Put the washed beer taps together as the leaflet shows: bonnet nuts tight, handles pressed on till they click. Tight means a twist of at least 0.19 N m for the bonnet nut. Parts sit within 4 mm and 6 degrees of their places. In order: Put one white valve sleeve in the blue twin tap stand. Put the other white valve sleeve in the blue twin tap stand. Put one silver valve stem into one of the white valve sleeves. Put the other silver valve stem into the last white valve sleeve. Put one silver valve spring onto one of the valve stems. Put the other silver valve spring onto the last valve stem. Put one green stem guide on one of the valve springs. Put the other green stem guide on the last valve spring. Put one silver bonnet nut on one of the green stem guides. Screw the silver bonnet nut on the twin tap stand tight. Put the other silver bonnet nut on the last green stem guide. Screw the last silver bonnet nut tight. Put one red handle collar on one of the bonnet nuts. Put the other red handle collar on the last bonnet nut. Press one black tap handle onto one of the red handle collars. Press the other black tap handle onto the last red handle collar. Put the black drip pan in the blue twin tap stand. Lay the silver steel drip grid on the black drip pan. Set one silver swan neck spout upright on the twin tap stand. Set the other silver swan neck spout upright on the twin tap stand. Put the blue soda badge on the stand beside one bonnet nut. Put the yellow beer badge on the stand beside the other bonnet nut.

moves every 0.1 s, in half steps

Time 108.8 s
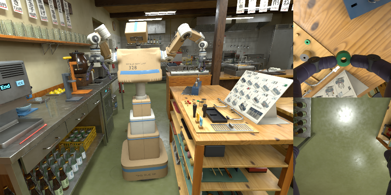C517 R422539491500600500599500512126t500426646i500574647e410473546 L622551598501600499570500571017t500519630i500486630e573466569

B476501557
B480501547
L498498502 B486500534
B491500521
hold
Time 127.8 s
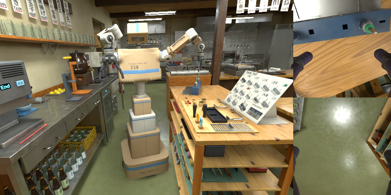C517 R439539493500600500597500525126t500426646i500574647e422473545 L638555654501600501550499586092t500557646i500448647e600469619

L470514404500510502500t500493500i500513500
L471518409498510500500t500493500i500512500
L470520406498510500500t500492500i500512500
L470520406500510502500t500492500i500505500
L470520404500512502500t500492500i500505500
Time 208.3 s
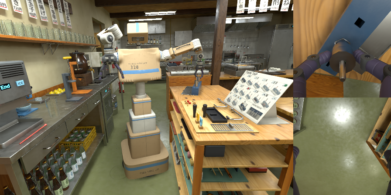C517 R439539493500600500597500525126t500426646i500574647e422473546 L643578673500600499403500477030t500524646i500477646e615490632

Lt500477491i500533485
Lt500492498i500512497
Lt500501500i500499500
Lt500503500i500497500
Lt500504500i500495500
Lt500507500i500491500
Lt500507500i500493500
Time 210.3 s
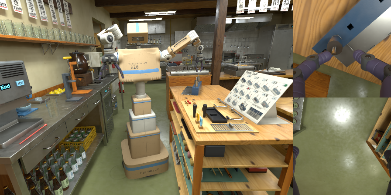C517 R439539493500600500597500525126t500426646i500574647e422473545 L640557667502600497412500452028t500523645i500478645e606472629

L476484458493428496500t500491498i500513497
L476490465493426495500t500502501i500497502
L478492467493426493500i500496501
L480492469495426493500
L481494472495426493500
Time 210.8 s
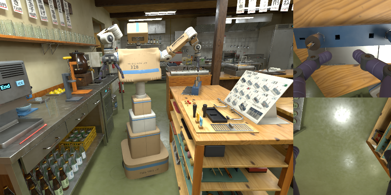C517 R439539493500600500597500525126t500426646i500574647e422473545 L635555657511599497466500406032t500524646i500476646e598466619

L483494472497426493500
L483494474498428491500e462490454
L483496474500426492500e459494449
L485496475502426492500
L485496475504426493500
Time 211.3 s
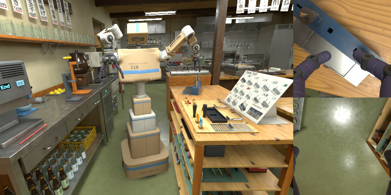C517 R439539493500600500597500525126t500426646i500574647e422473546 L631555649518598507536500407033t500525646i500475646e589465606

L485496475504428493500
L485496475504426493500
L485496475505426493500
L487496475507424495500
L487496475507426497500
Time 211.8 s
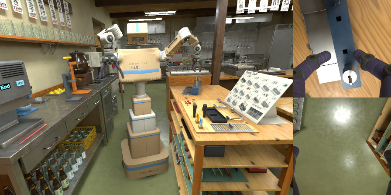C517 R439539493500600500597500525126t500426646i500574647e422473546 L628555642513596524588500452033t500525646i500475646e579470591

L487496475507426497500
L487496475507426497500
L487498475509426498500
L487498475508424500500
L489496475508426502500
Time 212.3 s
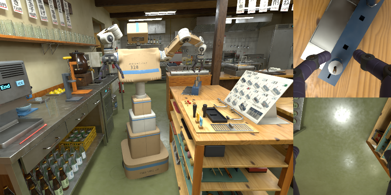C517 R439539493500600500597500525126t500426646i500574647e422473546 L624554635493594535598500520033t500525646i500475646e577472588

L489496475507424504500
L487498475507424504500
L487498475505426503500
L485496473505426505500
L483496472505424507500
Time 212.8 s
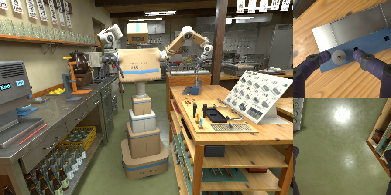C517 R439539493500600500597500525126t500426646i500574647e422473546 L620554627466590526561500579033t500525646i500475646e587466602

L482496470505424507500
L480496465503426507500
L477496461500428508500
L475496462500438508500
L478496467499456506500
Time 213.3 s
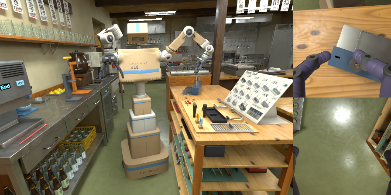C517 R439539493500600500597500525126t500426646i500574647e422473546 L615554616450587501502500600033t500525646i500475646e594461624

L484496476500478502500
L491498486500490500500
hold
hold
L497496504
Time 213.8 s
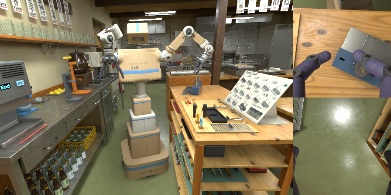C517 R439539493500600500597500525126t500426646i500574647e422473546 L614554613450587498495500600033t500525646i500475646e594460627

B500500499
B500500493
B500499480
B501499466
B501499454
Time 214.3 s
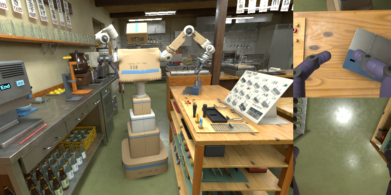C517 R428539496500600500598500518126t500426646i500574647e417473549 L612554602450587501503500600033t500525646i500475646e594460619

B501499444
B501498436
B501498431
B502498428
B502498429
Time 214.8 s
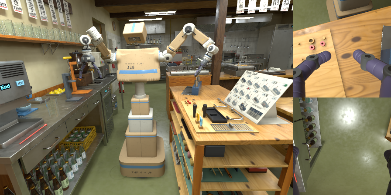C517 R395539511500600500600500492126t500426646i500574647e398473565 L600554568452587514528500596033t500525646i500475646e587460590

B501498434
B501499439
B501499449
B501499461
B501499475
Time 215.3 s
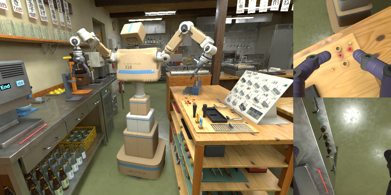C517 R374539529500600500596500473126t500426646i500574647e386473582 L585554545456587523546500589033t500525646i500475646e576460567

B500499488
hold
hold
hold
hold
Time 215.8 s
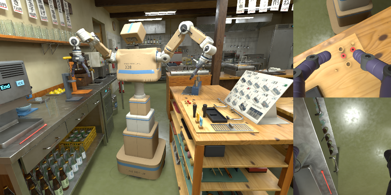C517 R373539530500600500596500472126t500426646i500574647e385473584 L584554543456587524547500588033t500525646i500475646e575460565

L497518504
L497542504
L500566502
L500582502
L499590504
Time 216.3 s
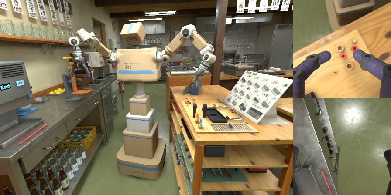C517 R373539530500600500596500472126t500426646i500574647e385473584 L584571543455586524547500588033t500525646i500475646e578468558

L499590504
L499590504
L499584504
L499572504
L499554504
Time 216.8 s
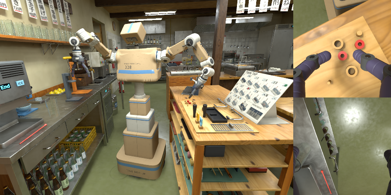C517 R373539530500600500596500472126t500426646i500574647e385473584 L584594544455586524547500588033t500525646i500475646e584485550

L499536504
L500522502
L498510502
hold
hold
hold
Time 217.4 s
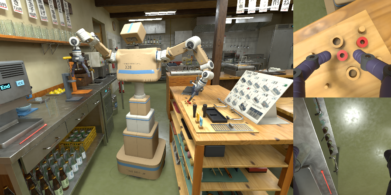C517 R373539530500600500596500472126t500426646i500574647e385473584 L584599544456587523547500588033t500525646i500475646e585490549

hold
hold
L496496501
hold
L498496502
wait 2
L502514502
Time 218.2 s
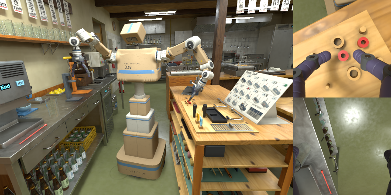C517 R373539530500600500596500472126t500426646i500574647e385473584 L584599543456587523547500588033t500525646i500475646e585489549

L501528504
L501526504
L500518502498498500500
L499510504
L499500504
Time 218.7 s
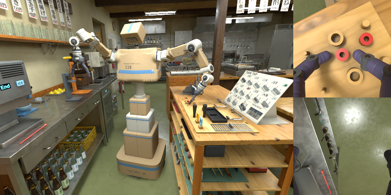C517 R373539530500600500596500472126t500426646i500574647e385473584 L584605544455587523546500589032t500524646i500475646e587495548

hold
L498496502500500500500t500495500i500505500
hold
Lt500495500
Lt500495500i500505500
Lt500495500i500505500
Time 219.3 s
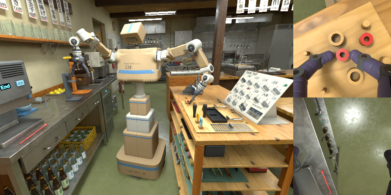C517 R373539530500600500596500472126t500426646i500574647e385473584 L584605544455587523546500589021t500518646i500481646e587495548

Lt500495500
Lt500499500i500501500
Lt500497499i500505498
Lt500495498i500509497
hold
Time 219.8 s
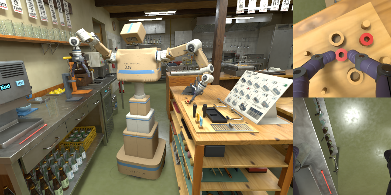C517 R373539530500600500596500472126t500426646i500574647e385473584 L584605544455587523546500589016t500516646i500483646e587495548

Lt500494498
Lt500495498i500507498
Lt500496499i500505499
L499494504
L501474506t500497499
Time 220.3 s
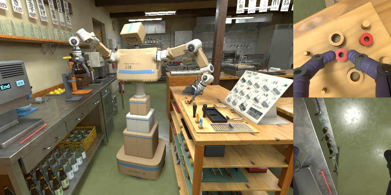C517 R373539530500600500596500472126t500426646i500574647e385473584 L584605544455587523546500589016t500515646i500483647e587495548

L504450511
L514434531500502500500
L526428554500506500500
L535432570500508500500
L539438579502510500500t500496499i500506498
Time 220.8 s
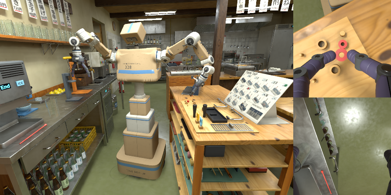C517 R373539530500600500596500472126t500426646i500574647e385473584 L590589554457587523549501587016t500515646i500483647e584481552

L541446582502512502500t500495498i500507497
L541450582502512502500t500494498i500509497
L542452584502514500500
L542450586502516500500
L541452582502516500500
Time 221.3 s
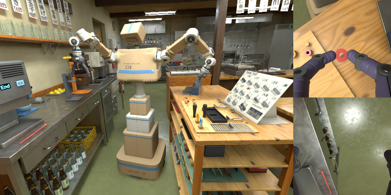C517 R373539530500600500596500472126t500426646i500574647e385473584 L602576576459587528559501581015t500515646i500483647e584476556

L542452584502514500500
L542452584502514500500
L543452582500514500500
L542452584500514500500
L542454586502512500500
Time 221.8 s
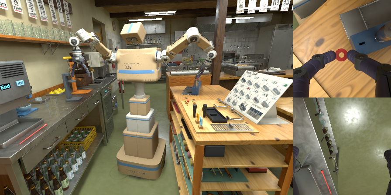C517 R373539530500600500596500472126t500426646i500574647e385473584 L614563599463587533569501572015t500515646i500483647e588475561

L542458584502510498500
L542462584502508498500
L535482572502506500500
R499498504 L529500559
L516514532
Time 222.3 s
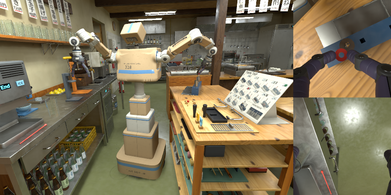C517 R373539530500600500596500472126t500426646i500574647e385473584 L625557619465587536573501568015t500515646i500483647e596477572

L505518513500502498500
L499512504t500496499i500506498
hold
hold
hold
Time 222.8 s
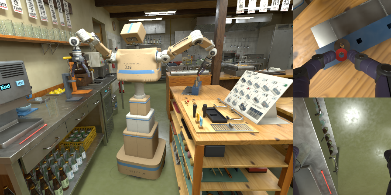C517 R373539530500600500596500472126t500426646i500574647e385473584 L625560620466587537574500567015t500515646i500483647e597479572

hold
hold
L502498502
hold
hold
hold
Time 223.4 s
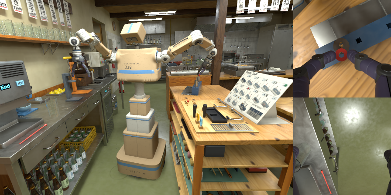C517 R373539530500600500596500472126t500426646i500574647e385473584 L626560620466587537574500567015t500515646i500483647e598479572

L487502514
L477506524
L479512522
L487518514
L495518507
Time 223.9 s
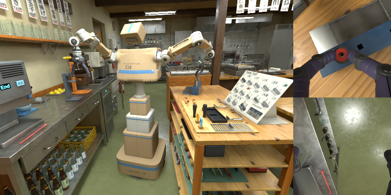C517 R373539530500600500596500472126t500426646i500574647e385473584 L622564624466587537574500567015t500515646i500483647e598481570

L497520504
L500526502
L500530502
L500528502
L497518504
